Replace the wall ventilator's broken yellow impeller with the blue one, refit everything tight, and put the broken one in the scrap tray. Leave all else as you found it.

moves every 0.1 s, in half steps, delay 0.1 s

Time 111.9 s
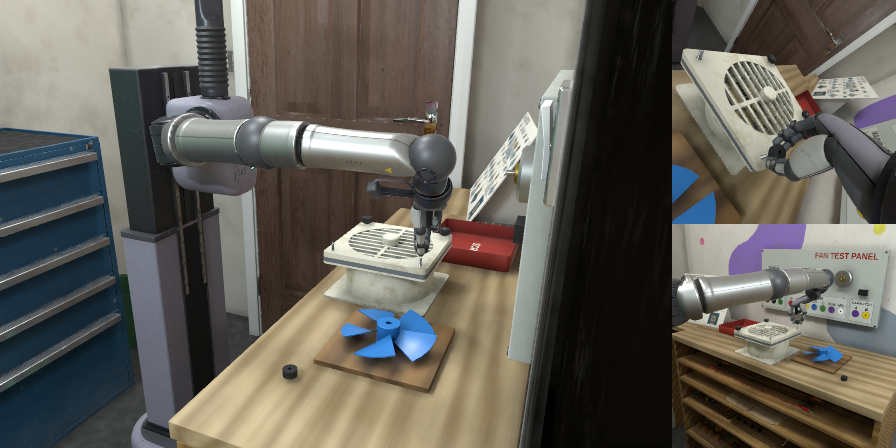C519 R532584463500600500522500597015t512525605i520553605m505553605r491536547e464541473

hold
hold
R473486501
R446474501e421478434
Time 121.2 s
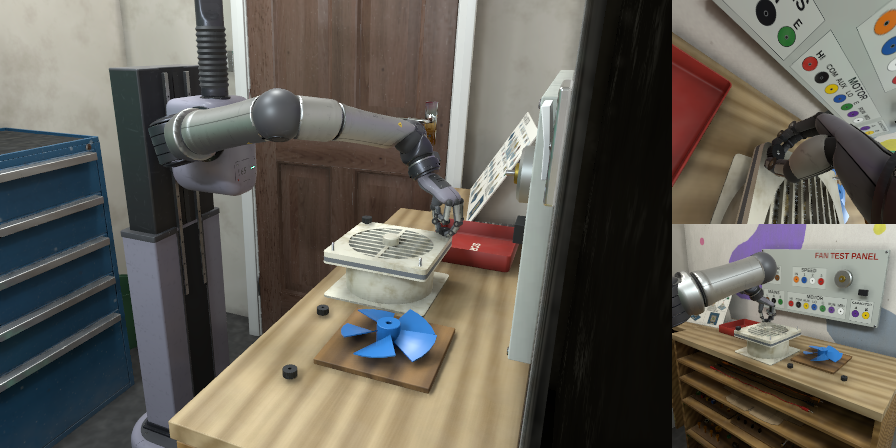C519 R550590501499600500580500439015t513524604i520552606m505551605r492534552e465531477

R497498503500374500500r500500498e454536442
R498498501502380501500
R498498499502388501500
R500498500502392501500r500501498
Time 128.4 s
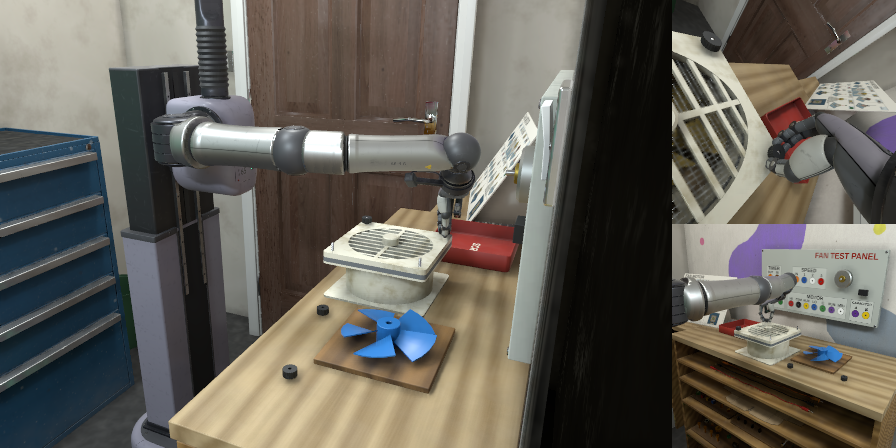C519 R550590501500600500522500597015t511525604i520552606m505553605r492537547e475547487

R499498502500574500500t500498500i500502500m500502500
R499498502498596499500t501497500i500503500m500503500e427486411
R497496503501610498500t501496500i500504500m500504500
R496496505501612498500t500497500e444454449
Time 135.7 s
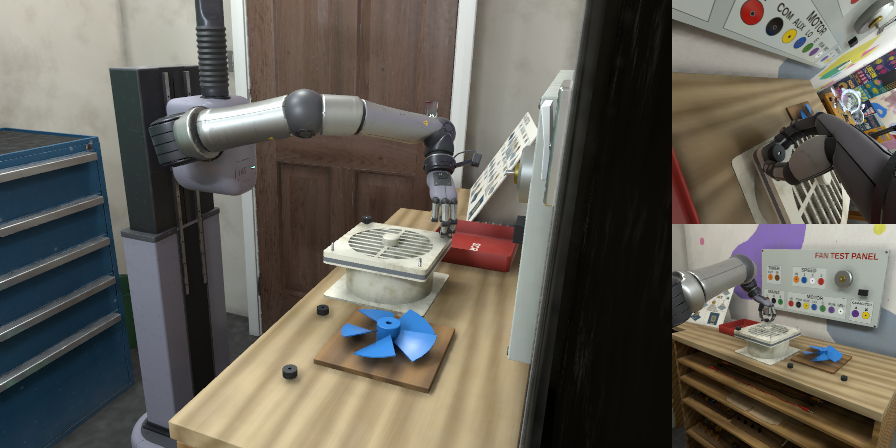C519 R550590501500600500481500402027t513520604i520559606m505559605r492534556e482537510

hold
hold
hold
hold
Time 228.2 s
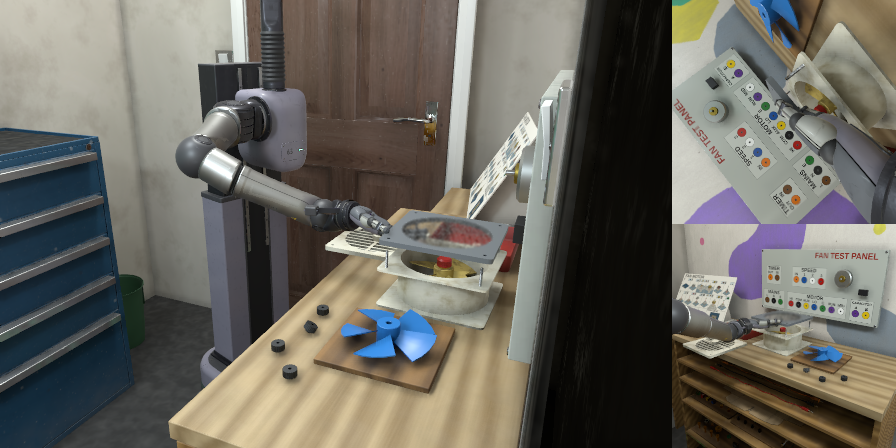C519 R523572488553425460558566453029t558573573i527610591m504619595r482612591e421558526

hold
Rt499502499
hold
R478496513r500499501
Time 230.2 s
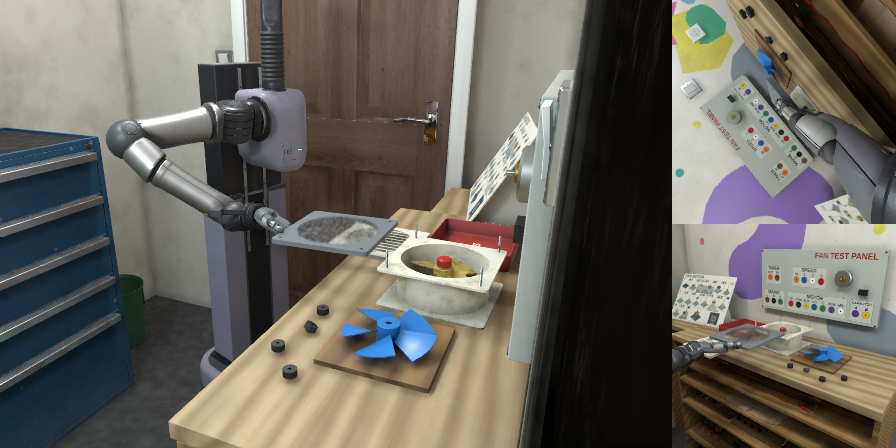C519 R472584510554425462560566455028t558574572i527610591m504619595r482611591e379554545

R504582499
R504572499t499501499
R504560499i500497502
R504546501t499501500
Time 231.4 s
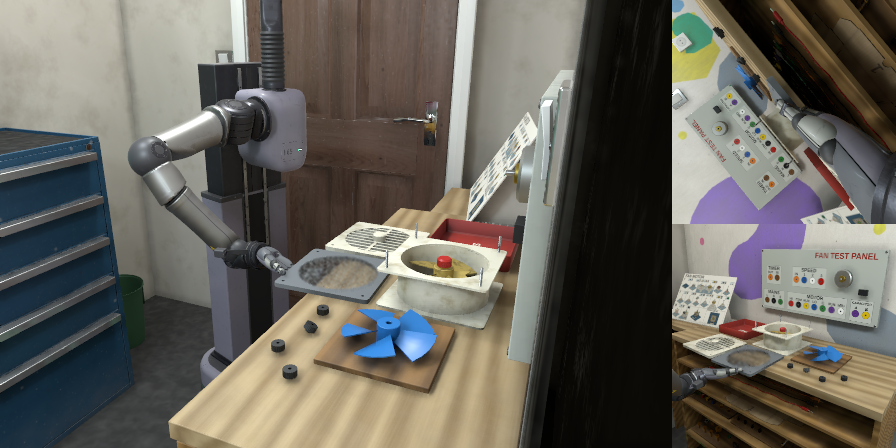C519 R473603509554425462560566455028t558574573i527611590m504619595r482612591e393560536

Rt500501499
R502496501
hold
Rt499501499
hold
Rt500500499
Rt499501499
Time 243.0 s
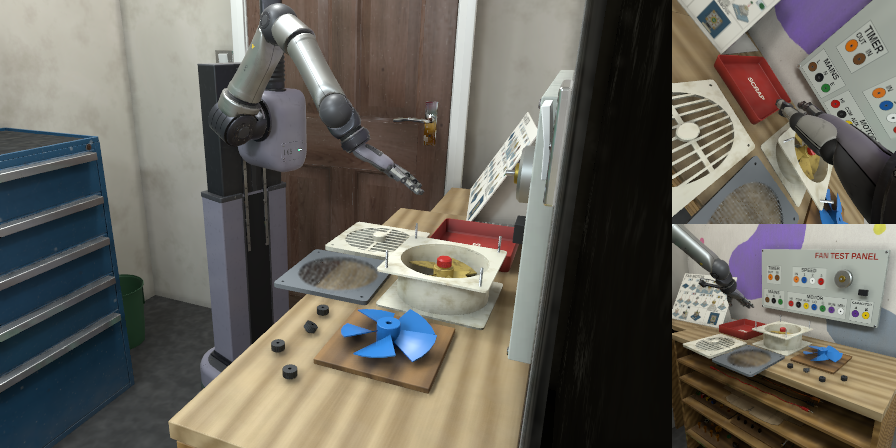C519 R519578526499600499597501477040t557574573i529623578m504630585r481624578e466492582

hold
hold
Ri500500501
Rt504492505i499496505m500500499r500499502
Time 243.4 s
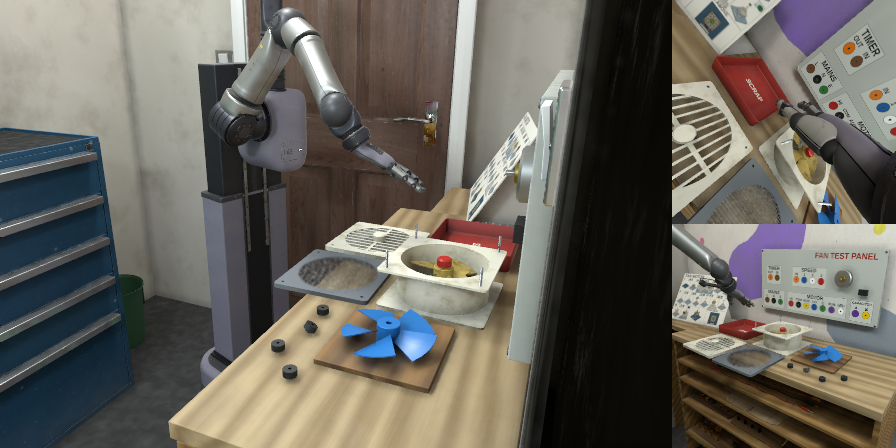C519 R519578526500600499597500477040t557574573i529623578m504630585r481624578e467493583

Rt503469519i496489513m501492507r502479517
Rt485442530i493476521m501480515r506441522
Rt458429526i493475519m501468517r510416494
Rt458444514m500469512r509431463
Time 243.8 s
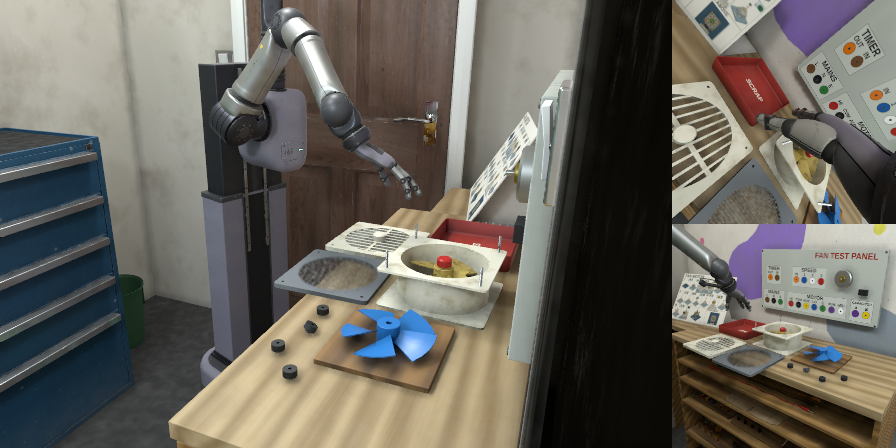C519 R519578526500600499597500477070t548524602i522603597m505611599r486569600e467493583

Rt468465502i498486507m500479506r506465458
Rt487484497
Rt492493498i499495502r500499493
Rr500500496
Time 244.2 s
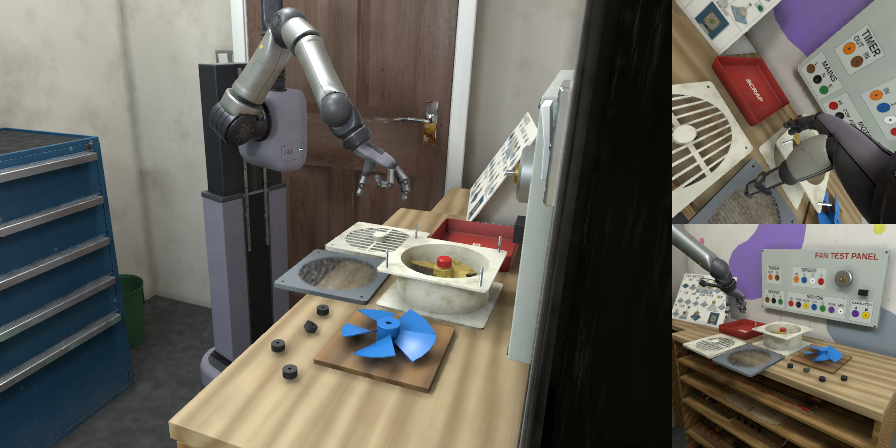C519 R519578526500600499597500477081t516490604i520589604m505590605r492534559e467493583

B501498501
B504492505
B510483512
B516473519
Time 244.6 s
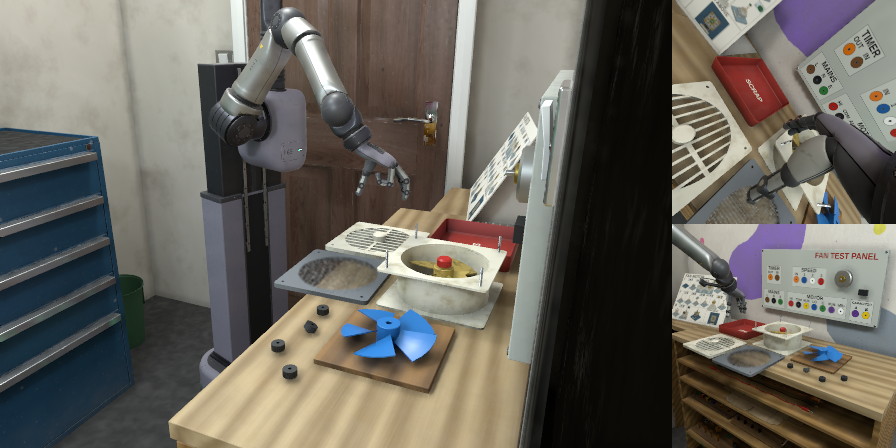C519 R520577524500600499598500478081t513489603i520589604m505590605r492534556e467493579

B521464525
B525456530
B528451535
B531447538
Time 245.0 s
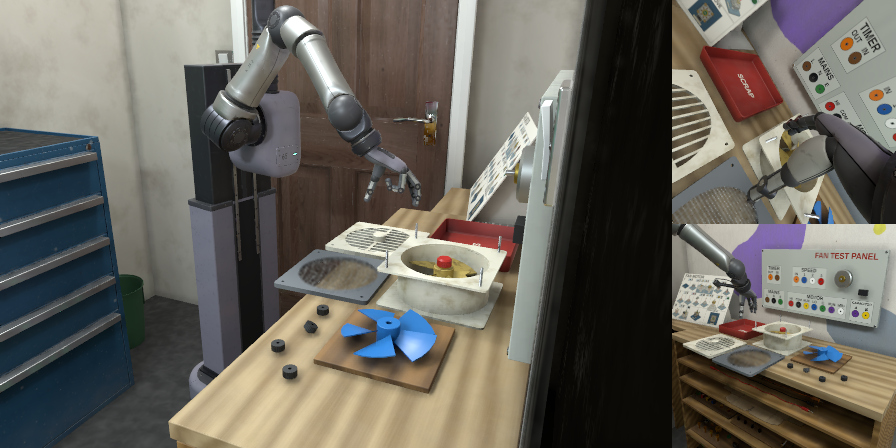C519 R525578510500600499599500487081t513489603i520589604m505590605r492534556e467493561

B533445539
B534444540
B533446539
B530449537
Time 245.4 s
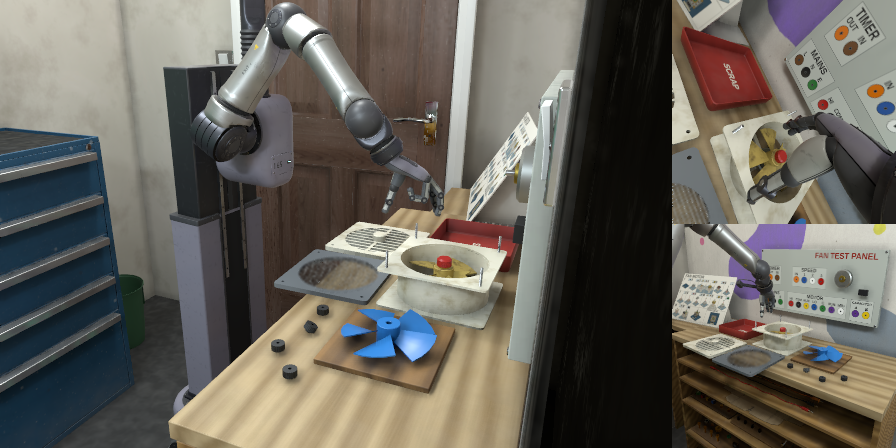C519 R534578493500600500600500499081t513489603i520589604m505590605r492534556e471493537

B527453533
B524459528
B519467523
B513477517
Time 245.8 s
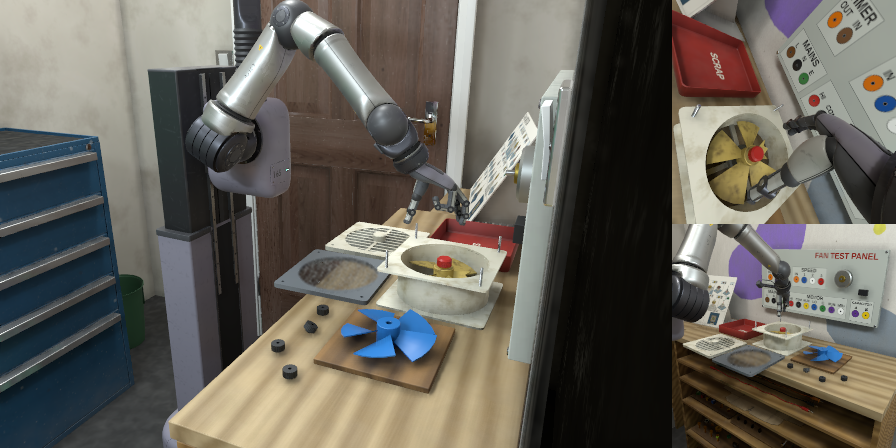C519 R542578480500600500600500508081t513489603i520589604m505590605r492534556e475493519

B508486510
hold
hold
B500500500
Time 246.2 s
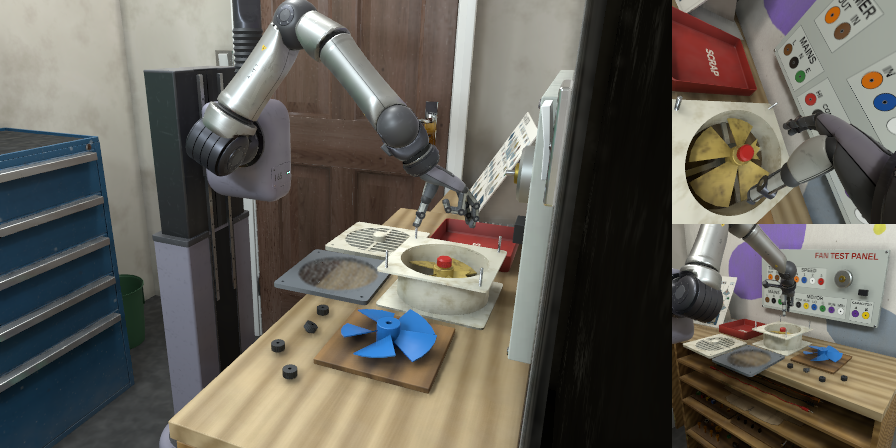C519 R544578479500600499600500510081t513489603i520589604m505590605r492534556e476493516

hold
R496504501501500502500e496498491
R493508504504500507500e493494479
R489510511505500512500e486492467
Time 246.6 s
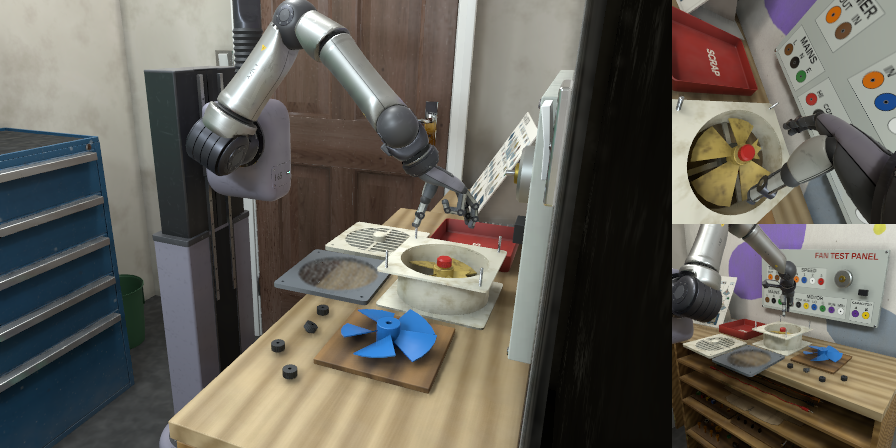C519 R544579479498600500599502510081t513489603i520589604m505590605r492534556e475492514

R487510511504500514500e481490455
R489506509504500514500e476490445
R496500507501500511500e472490438
R503492505e469492433
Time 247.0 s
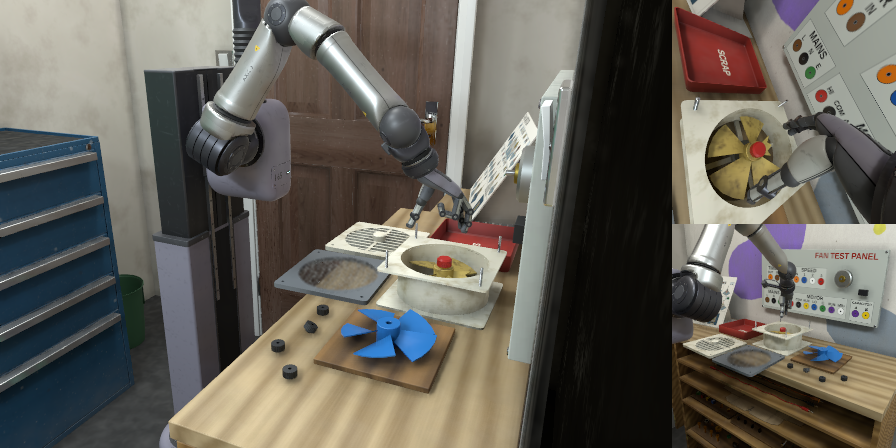C519 R541580481490599503599510510081t513489603i520589604m505590605r492534556e472491505

R512482503497500497500e464496434
R518474501496500491500e465498438
R523468500496500486500e467502445
R523468498496500486500e474502453
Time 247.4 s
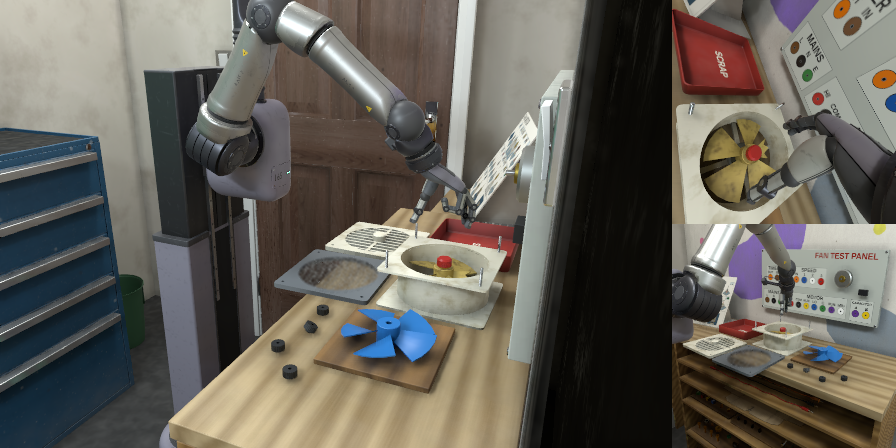C519 R544576481494600501599506510081t513489603i520589604m505590605r492534556e465490494

R521472500497500487500e479504463
R515482500498500491500e488502476
Re493502488
R501496502
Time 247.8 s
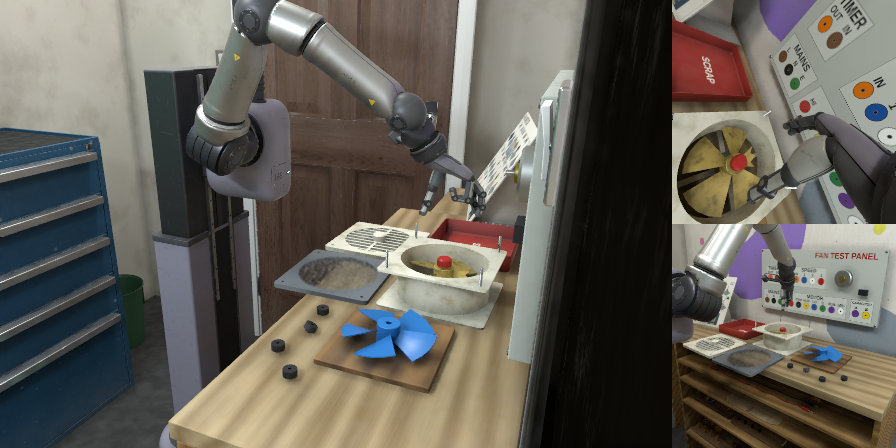C519 R547573480500600500600500510081t513489603i520589604m505590605r492534556e463490489

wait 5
R499500502
hold
hold
hold
R499500504e492506477
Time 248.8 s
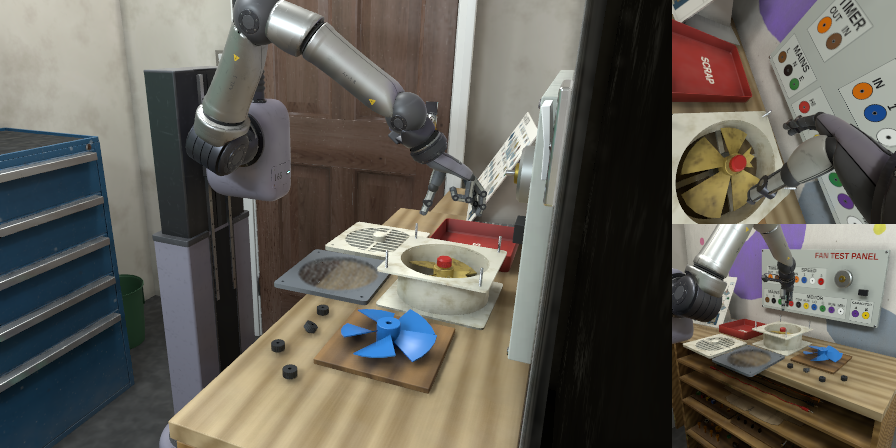C519 R547573480500600500600500510081t513489603i520589604m505590605r492534556e463491489

Re485512463
Re483516456
Re485518456
Re485518456
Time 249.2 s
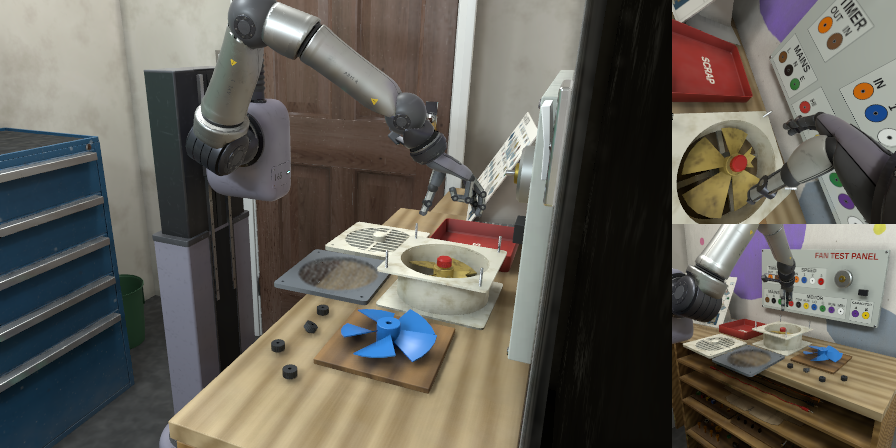C519 R547573481499600500600501510081t513489603i520589604m505590605r492534556e460493482

Re486522454
Re484526452
Re485532450
Re485536448
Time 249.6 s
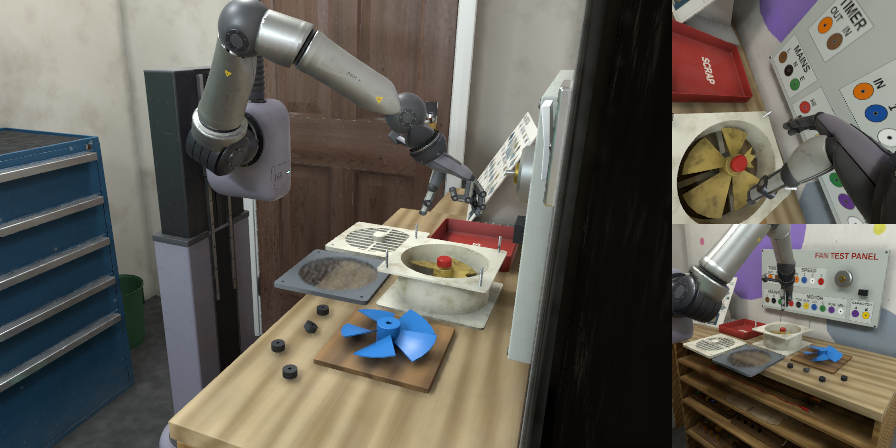C519 R547573481499600500600501510081t513489603i520589604m505590605r492534556e457497473

Re484544444
Re486552440
Re487560440
Re489568441
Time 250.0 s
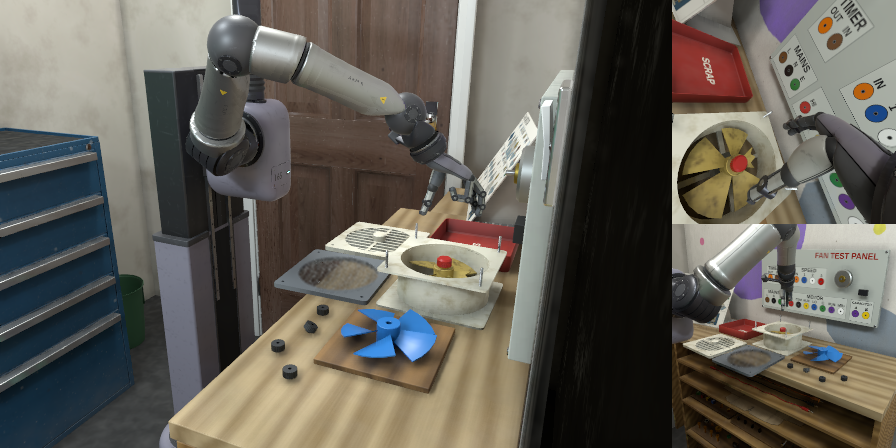C519 R547573481499600500600501510081t513489603i520589604m505590605r492534556e455506463

Re493574444
Re496578449
R500498500e498568462
Re498542479
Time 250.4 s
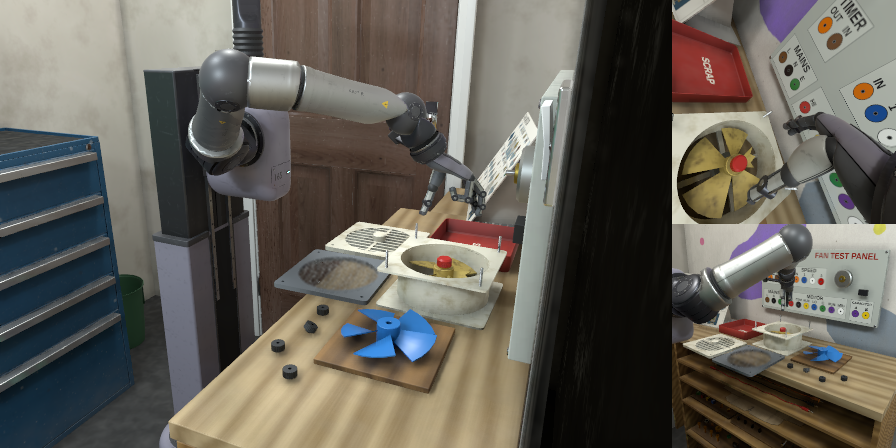C519 R547573481499600500600501510081t513489603i520589604m505590605r492534556e454519454

hold
hold
hold
hold
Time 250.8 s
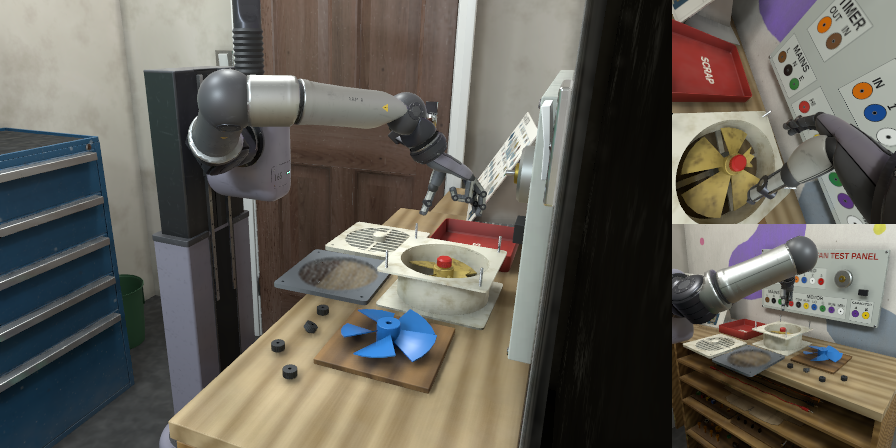C519 R547573480500600500600500510081t513489603i520589604m505590605r492534556e454521453

R499506502500536500500t500506501i500489501m500493500
R499514504500572500500t500512501i500484501m500488500e516462525
R498518506501598498500i500485501m500489500e531454538
R500520506499604498500t500512500i500488500m500489500e546458544
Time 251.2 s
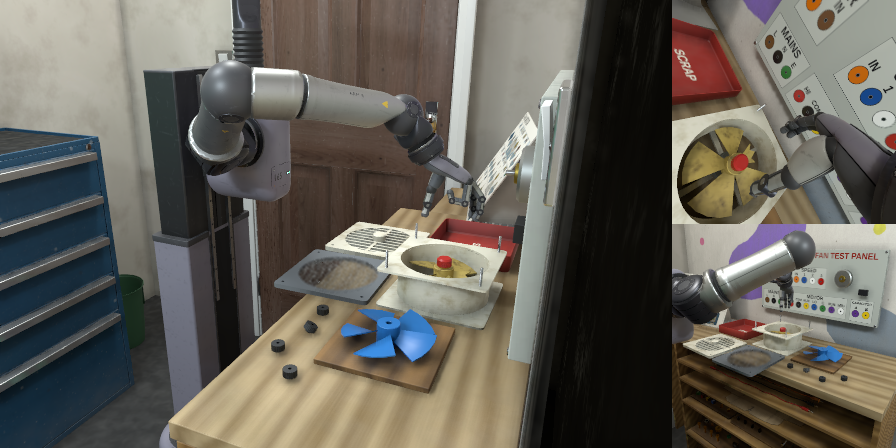C519 R547575481499600500597501475066t513499605i520575605m505580605r492534556e457516457

R501520502499606498500t499512500i500495500m500488500
R501520502501608498500t499507500i500495500m500488500
R499520502501608498500t500506500i500496500m500495500
R499520504500608500500t500501500i501500500e577494561
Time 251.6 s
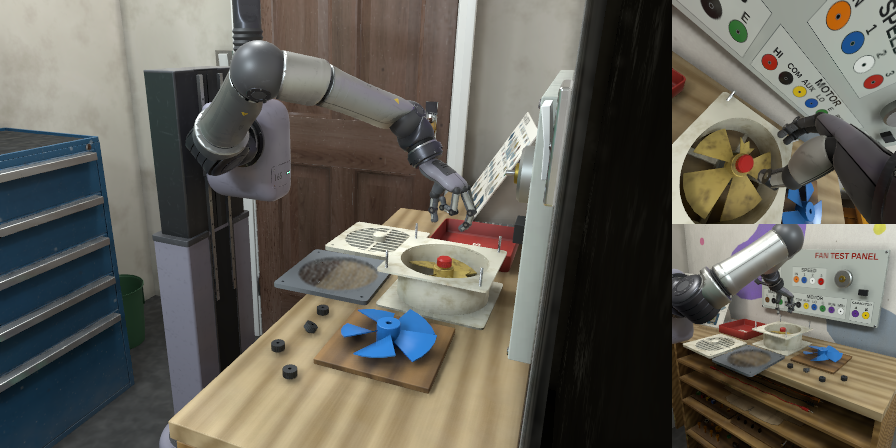C519 R547579481500600501561501421046t512509604i520568605m505567606r492534556e468510467

R499520504500606500500t501513499i500494500m500495499r500500499e577508559
R499522504500606500500t500502500i500499500m500498500e574518556
R499522504498606499500t501511499i499493500m500493499e570526555
R499520504498606499500t500497500i500501500m500501500e565536549
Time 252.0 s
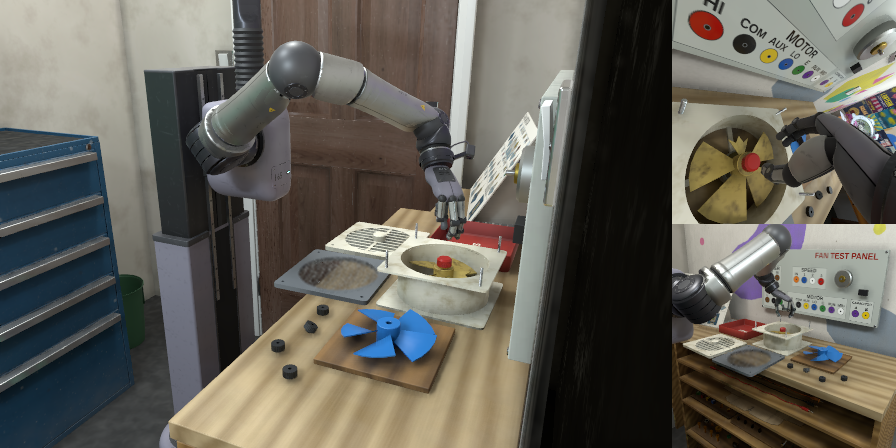C519 R547583481500600501499501400036t513516604i520564605m505565605r492534555e481513477

R498520506500606500500e559544543
R497520503500600500500e551542541
R497522503500568500500r500500501e535528532
R497524503e519514520
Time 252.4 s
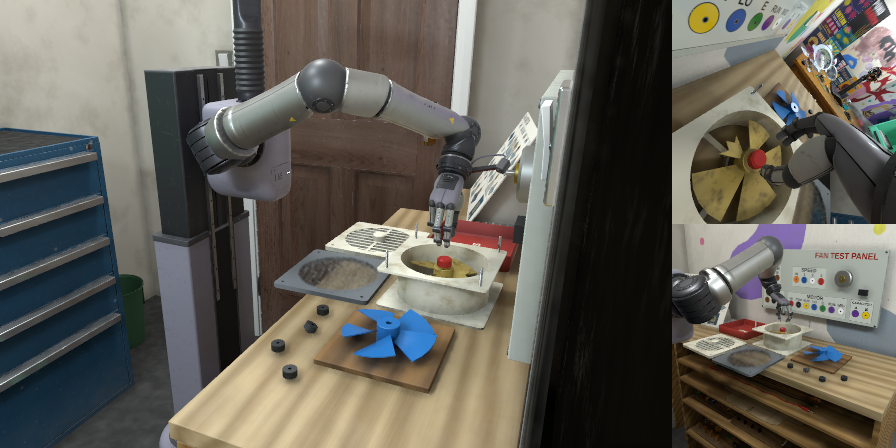C519 R547587481500600500443501418039t513514604i520565605m505566605r492534555e491520484

R498520501500510500500e510506509
R498514501
hold
R499502502
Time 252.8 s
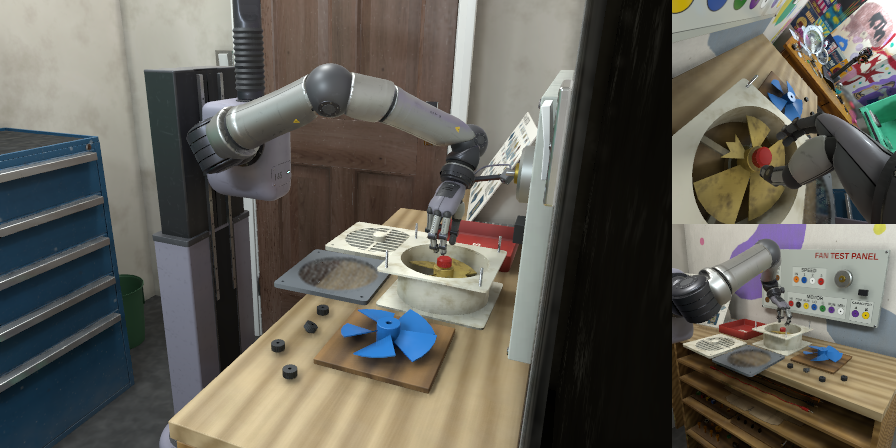C519 R547590481500600500439501420040t513513604i520565605m505566605r492534556e492521485

hold
hold
Re500506494
Re499518481
Re497528472
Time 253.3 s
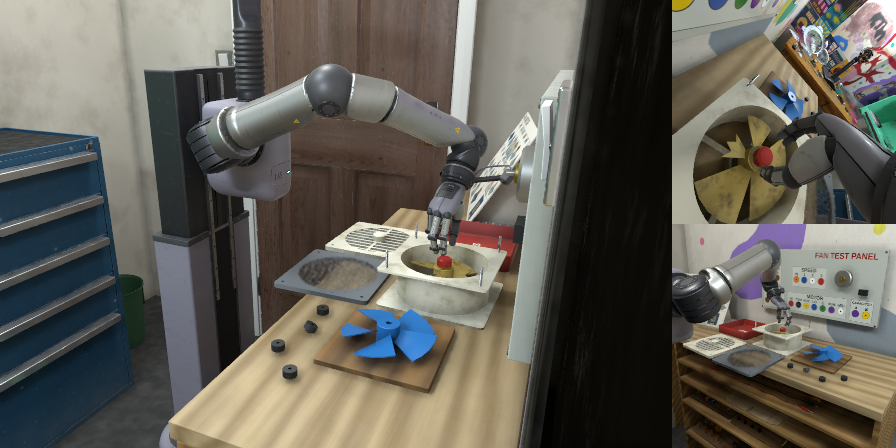C519 R547590481500600500440500420040t513513604i520565605m505566605r492534556e492522484

Re498536468
Re499532475
hold
hold
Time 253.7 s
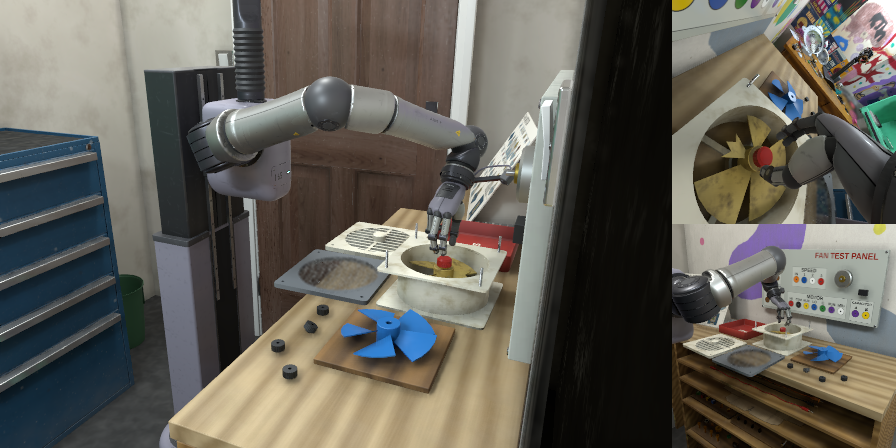C519 R547590481500600501440501420040t513513604i520565605m505566605r492534556e492527480

R499498502
hold
hold
R499510502
R498524501498504499500e506500510
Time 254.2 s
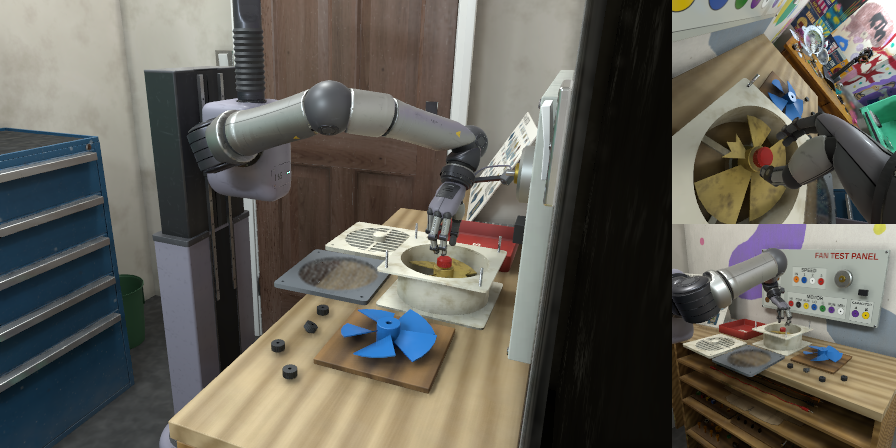C519 R547591481500600500440501420040t513513604i520565605m505566605r492534556e492527480

R498532501498506499500e510498517
R498532501e511496520
R499524502500504500500e508500515
R499516502
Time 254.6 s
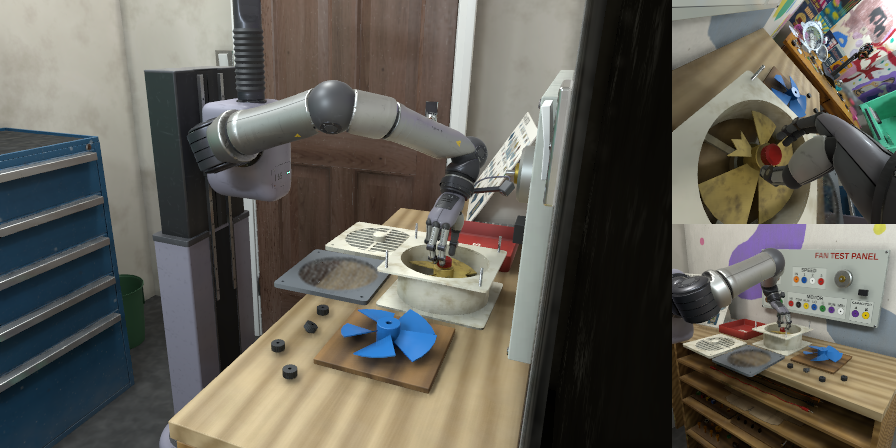C519 R547597481500600500437500422040t513513604i520565605m505566605r492534556e493527482

hold
hold
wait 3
Rt500508500i500491500m500492500
R498498501500498500500t500512500i500488500m500488500
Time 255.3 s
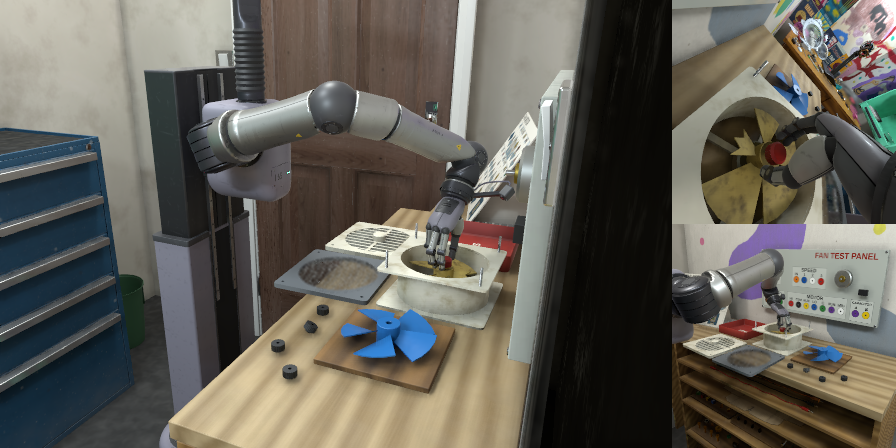C519 R547598481500600500437500422038t513514604i520564606m505565605r492534556e494527483

Rt500506500i500494500m500494500
R498498501500498500500t500505499i500498499m500498499r500500499
R499498502500498500500t501509498i499497499m500498499r500500497
R499498502500490500500t501514496i499494498m500495498
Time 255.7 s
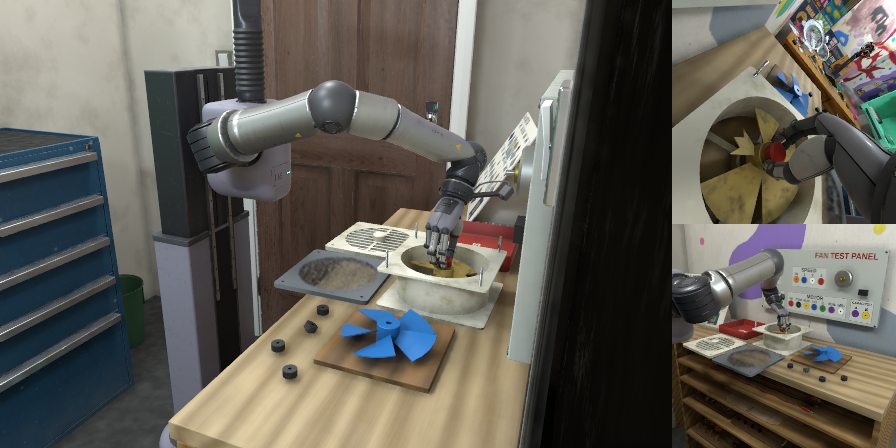C519 R547598481500600500438500422023t513521604i520557605m505558605r492534555e493527483

R498498501498454499500t501513497
R498498499498412499500i499493498m500494498r500500498e466462472
R498496499500384500500t500512497r500500498
R498496499500374500500r500500498e442460447
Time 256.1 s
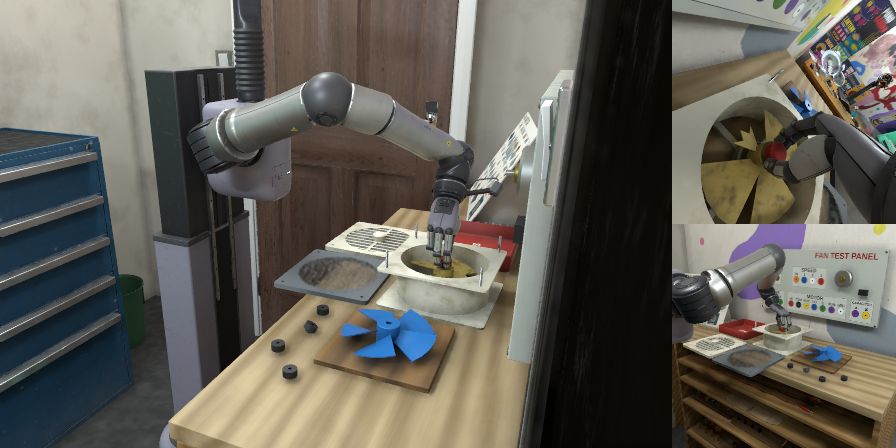C519 R547598481500600500477500403021t513522604i519556605m505557604r492534552e489522479

R498498501500372500500i500495499r500500498
R499498502500370500500e426476436
R499498502499370502500r500500498
R499498502500370500500e417500431
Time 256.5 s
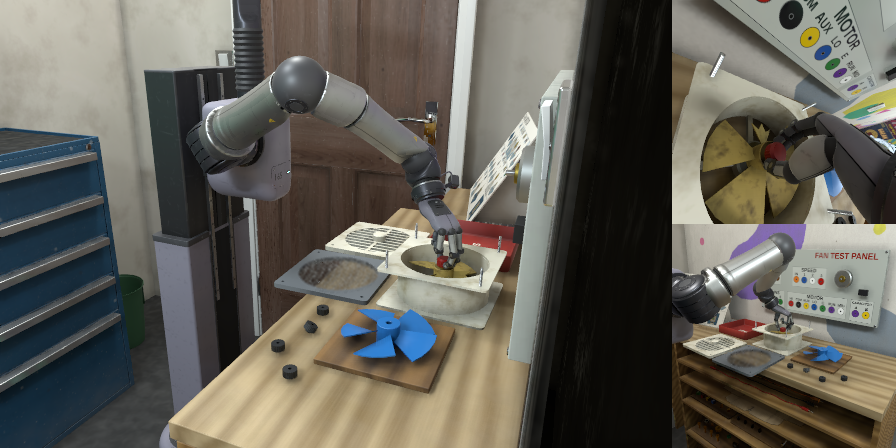C519 R546598481500600500553500415021t513522604i520556605m505556604r492534550e476517468

R499498502500370500500
R498498501500374500500r500501498
R498498501500386500500e441518457
R499498502500400500500
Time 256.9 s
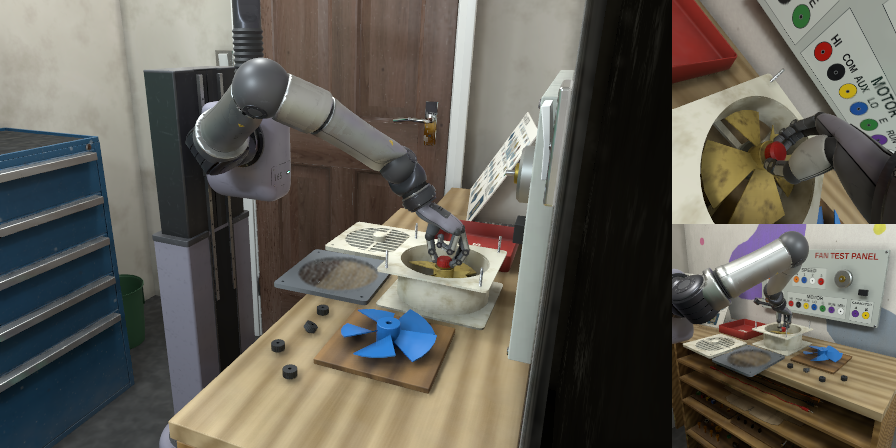C519 R546598481499600500597501477021t513523604i520556605m505557605r492535548e463518458

R499498502501410498500
R501498502501418498500i499493498r499501499e478550467
R501498502501418498500
R502498501500412500500
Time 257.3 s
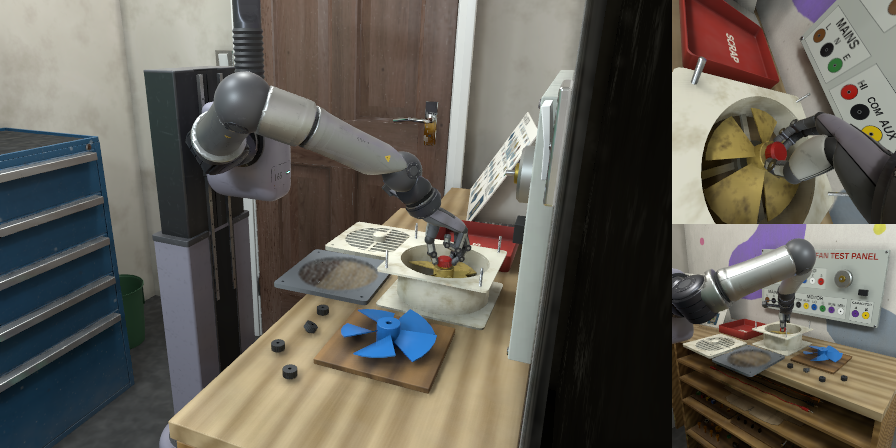C519 R546598481499600500596501529021t513523604i520556605m505557605r491536547e459526453

R500498500500402500500e510590478
R499498502500390500500
R499498502501382498500
R501498502501374498500
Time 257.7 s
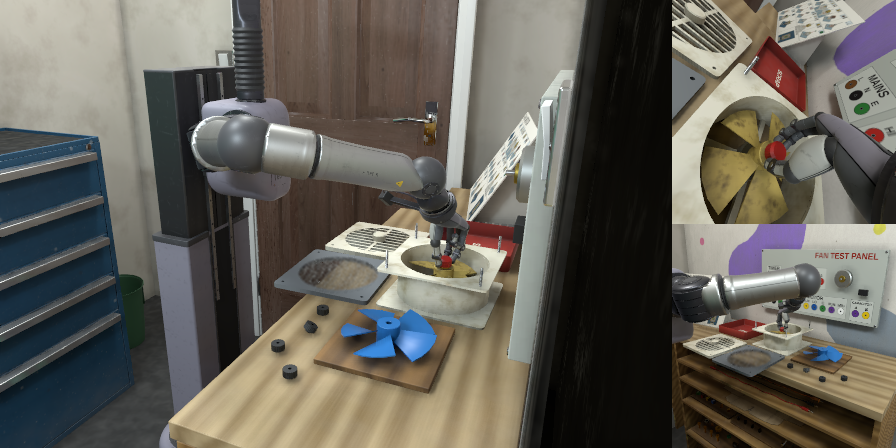C519 R546598481499600499559501581021t513523604i520556605m505557604r491536547e463540451

R501498502501370498500
R499500502500370500500
R499500504500370500500
R499500504500370500500e601524591
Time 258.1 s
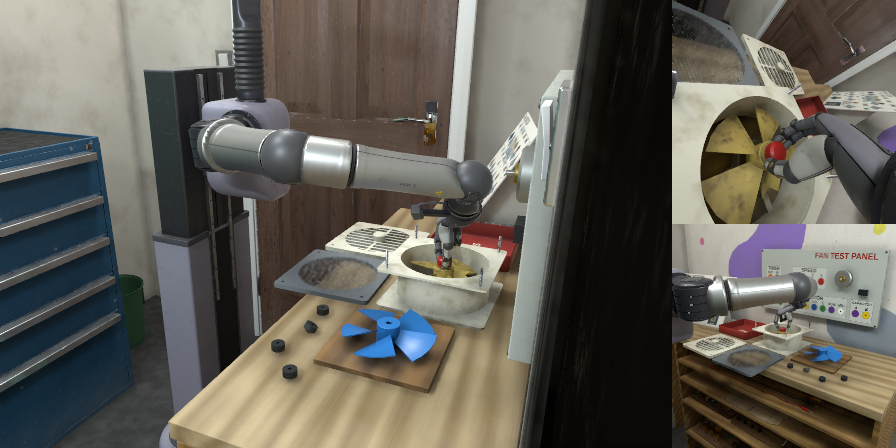C519 R546598481500600500483500599021t513523604i520556605m505557604r491536547e481544461

R499498504499398502500
R499498504499442502500
hold
hold
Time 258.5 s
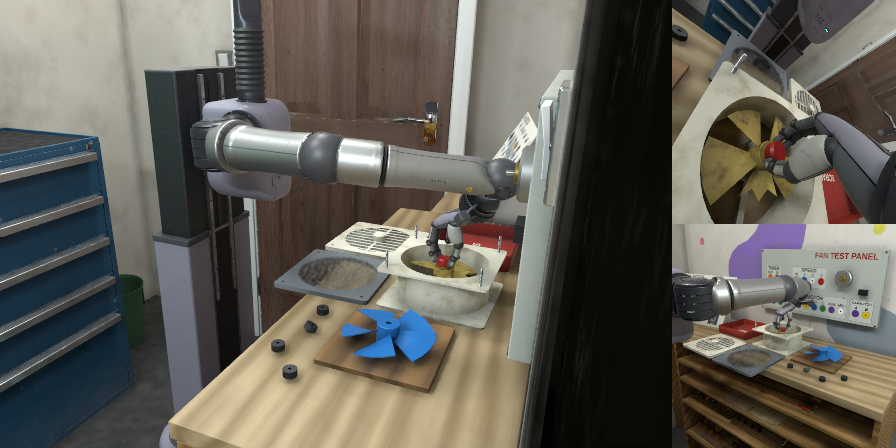C519 R546598481500600501442499582021t514523604i520556605m505556604r491536547e490547471

hold
Rt499512497i499495499m500496499
R499498504496508499500t499506499i500498500m500498500
R499498504496524499500t500499500i500501500m500501500
R499498502496560499500t500499500i500502500m500502500
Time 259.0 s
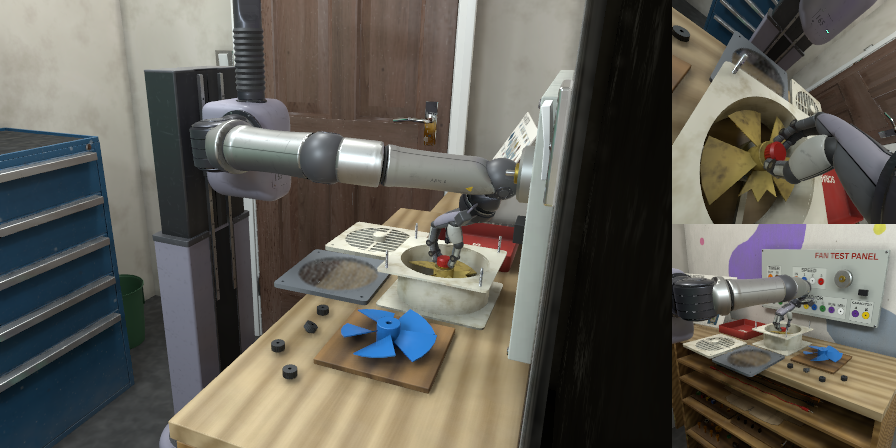C519 R546598481500600501446500584023t513521604i520556605m505557605r491536547e489547470

R499498502498596499500t500498500i500503500m500503500
R498498499500618500500t501497500i500504500m500504500
R498498501500626500500
R498498501500628500500t500497500r500499502e397476436
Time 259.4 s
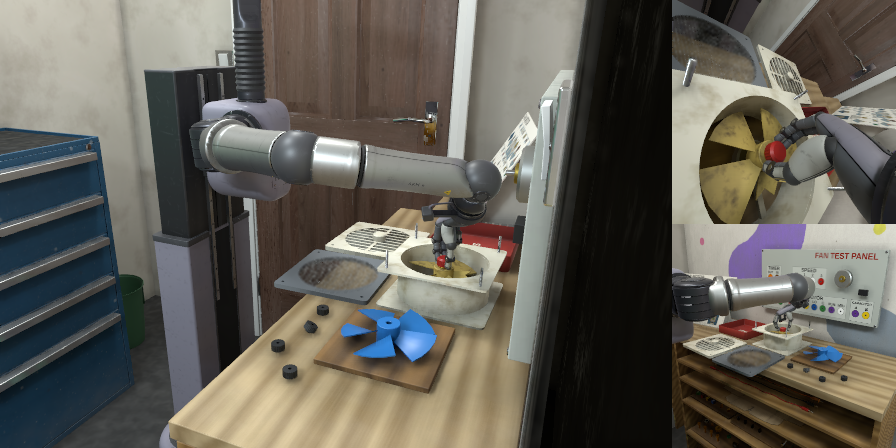C519 R547598481500600499508501600029t514518604i520560605m505561605r491536547e475543457

R499498504501628498500i500502500m500501500r500499504
R499496504501624498500m500501500r501498505
R499496504501618496500r501499505e440446483
R501496504502608499500r500499505
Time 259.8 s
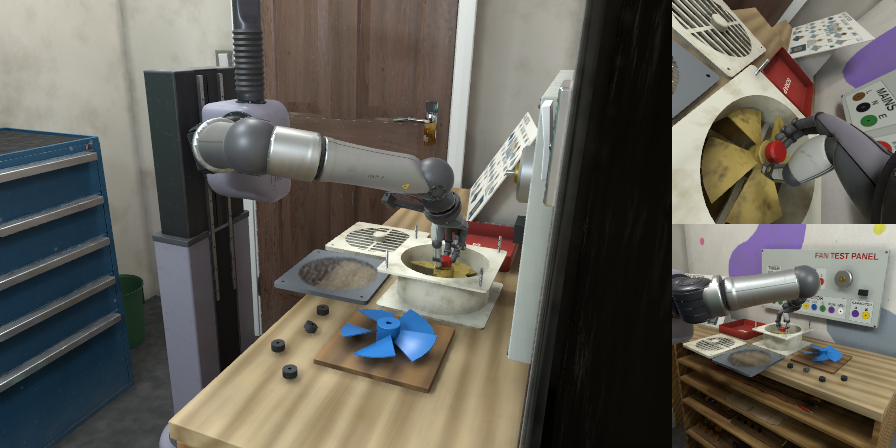C519 R546598481499600498575502566033t513517604i520562605m505562605r492534552e460536451

R500496506503596497500
R501496504503586497500e504420530
R499498504502580499500
R499498502502582501500e521446535
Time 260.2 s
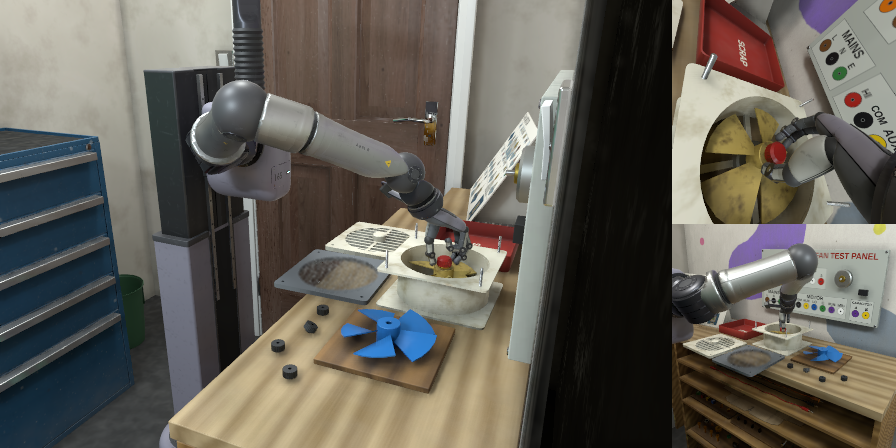C519 R546598481500600500599500516033t513517604i520562605m505562605r491533555e460522455

R499498502500590500500
R502498501499604498500
R504496501499616498500
R504496501499624498500e571490551
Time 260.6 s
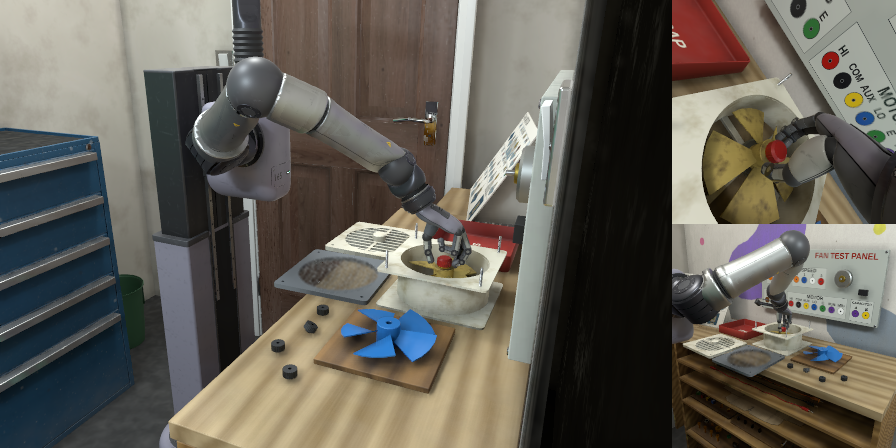C519 R546598481499600500590501456033t513517604i520562605m505562605r491533555e467516461

R501498502501628498500
R501500502499628498500
R499498502498628499500e577514567
R499498504498628499500
